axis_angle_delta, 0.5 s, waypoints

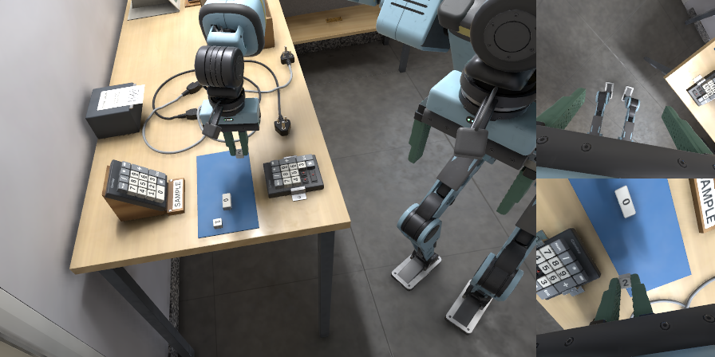R 483 -409 65, 0 0 -100, 69 -72 0, 16. L 432 13 271, 0 0 -100, 0 -100 0, 110. Base. Camera 787 105 663, -37 -52 -77, -73 68 -10

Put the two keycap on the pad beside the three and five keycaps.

right position: -4.1 7.5 0.1; rotation: 0.00 0.01 -1.00 49.2; gripper: 0.0
left position: 0.0 0.0 0.0
base: 0.0 0.0 0.0
